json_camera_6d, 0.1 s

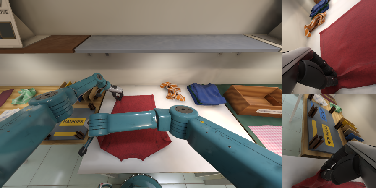R -227 199 488, 0 70 72, -79 -44 43, 0, tips 15 41 124, 23 52 126, 5 40 122. L -168 37 721, 0 70 72, -95 22 -22, 0, tips 16 -39 125, 22 -51 126, 6 -49 125. Base. Head 0 46. Camera 1339, 0 -70 -72
{"right": {"position": [-0.227, 0.199, 0.488], "rotation": [-0.614, 0.567, -0.550, -0.790, -0.438, 0.430], "gripper": 0.000, "thumb": [0.015, 0.041, 0.124], "index": [0.023, 0.052, 0.126], "middle": [0.005, 0.040, 0.122]}, "left": {"position": [-0.168, 0.037, 0.721], "rotation": [0.311, 0.683, -0.661, -0.950, 0.224, -0.216], "gripper": 0.000, "thumb": [0.016, -0.039, 0.125], "index": [0.022, -0.051, 0.126], "middle": [0.006, -0.049, 0.125]}, "base": [0.000, 0.000, 0.000], "head": [-0.001, 0.799]}

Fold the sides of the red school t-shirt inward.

{"right": {"position": [-0.227, 0.199, 0.488], "rotation": [-0.614, 0.566, -0.550, -0.790, -0.438, 0.430], "gripper": 0.000, "thumb": [0.019, 0.071, 0.109], "index": [0.018, 0.029, 0.115], "middle": [0.005, 0.036, 0.120]}, "left": {"position": [-0.167, 0.037, 0.722], "rotation": [0.311, 0.682, -0.662, -0.951, 0.224, -0.215], "gripper": 0.000, "thumb": [0.019, -0.074, 0.108], "index": [0.018, -0.028, 0.114], "middle": [0.005, -0.038, 0.119]}, "base": [0.000, 0.000, 0.000], "head": [-0.001, 0.796]}
